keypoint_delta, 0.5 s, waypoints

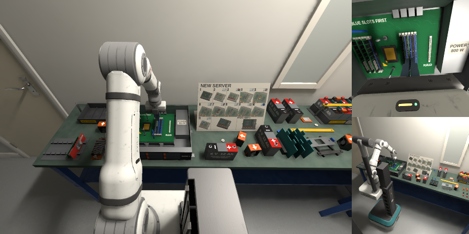R -112 643 611, 0 100 -1, 100 0 -1, 3. Base. Head -90 46. Camera 737, 0 72 70, 100 0 0

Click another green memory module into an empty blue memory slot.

R501529500504500501495500501 B500500500
